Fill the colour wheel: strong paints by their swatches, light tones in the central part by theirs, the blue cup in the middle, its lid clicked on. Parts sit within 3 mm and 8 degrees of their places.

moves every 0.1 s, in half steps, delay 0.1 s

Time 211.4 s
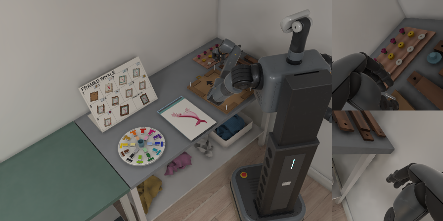C546 R660858609500600500528500596096t517487622i529606623m506607625r482607621e701807510 L560838686500600500541500409026t517474623i525432624m506432624r487460567e543813578

L573524583500496500500
L571530583500496500500
L562536572e544454564
L551540557502498498500e525452552
L527536535e513464535
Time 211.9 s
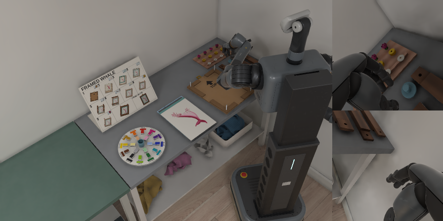C546 R660858610500600500528500596096t517487622i529606623m506607625r482607621e701807510 L578845707499600499544500410026t517474623i525432624m506432624r487460567e559803598

L513530517e511482517
L503520506e504496504
hold
hold
hold
hold
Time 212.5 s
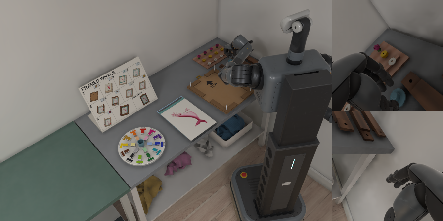C546 R660858609500600500528500596096t517487622i529606623m506607625r482607621e701807510 L581850711500600500545500410026t517474623i525432624m506432624r487460567e561798603

hold
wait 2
L498508502
L497516506
L500520504
L502520502t500497500i500502500m500502500
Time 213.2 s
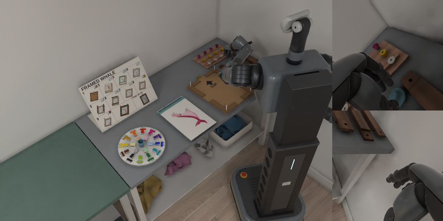C546 R660858609500600500528500596096t517487622i529606623m506607625r482607621e701807510 L581853712500600500545500410026t517474623i525432624m506432624r487460567e562798604

L500516502t500495500i500504500m500504500
L500510502i500504500m500504500
Lt500496500i500504500m500504500
Lt500496500i500505500m500504500
Lm500504500
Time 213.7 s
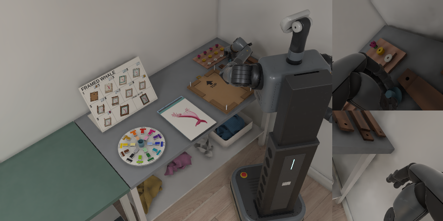C546 R660858609500600500528500596096t517487622i529606623m506607625r482607621e701807510 L581856712500600500545500410016t517469623i525437625m506437624r487460567e563798604

Lt500496500i500505500m500504500
Lt500496500i500505500m500504500
Lt500501500i500503500m500505500
Lt500495498i500502499m500502499r500500499
L500500498t502485495i500506497m500505497r500500497
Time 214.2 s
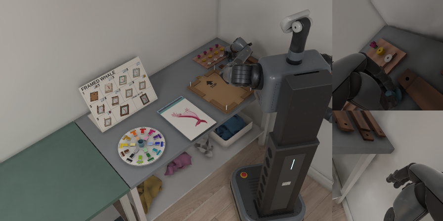C546 R660858609500600500528500596096t517487622i529606623m506607625r482607621e701807510 L581856712500600500545500410009t517468624i525442625m506442625r487460567e563798604

L498490496t503476491i499509496m500508495
L495478491t502482494i499508497m500507497r500500497
L482472474i499509497m500507497r500500497
L470474453r500500497
L458476430500502500500t502483494i499510497m500508496r500500497
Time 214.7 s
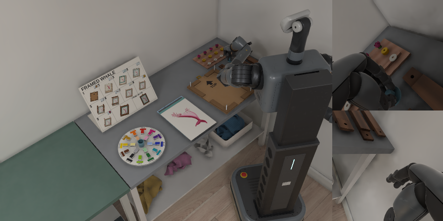C546 R660858610499600500528500596096t517487622i529606623m506607625r482607621e701807510 L578851708500600500544500410006t517464623i525441624m506442624r487460563e559800602

L447478417500504502500t502481493i499511496m500509496r500500497
L442482408500504502500t502478491i499512495m500510495e425536421
L440484406500504500500t502477491i499513495m500511495r500499497e427528417
L440488406498504500500e433520414
L440490408498504500500
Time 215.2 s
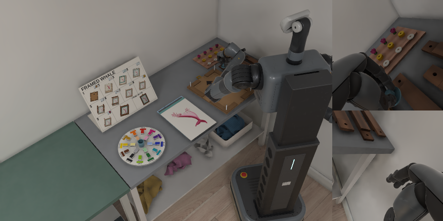C546 R660858609500600500528500596096t517487622i529606623m506607625r482607621e701807510 L564846685499600501541502409005t517464623i524442624m506442624r487459558e541810582

L438490406500504500500m500511494r500499499
L436490406500504500500
L436492408498506502500
L436494410498506502500
L434494410
